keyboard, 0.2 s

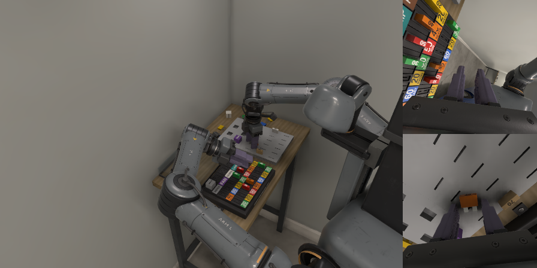R 166 916 1023, -1 100 -1, 29 0 -96, 42. L 116 803 794, 88 47 -11, 47 -88 -6, 22. Base. Camera 948, -4 64 77, 100 7 0

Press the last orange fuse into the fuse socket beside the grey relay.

R> x18
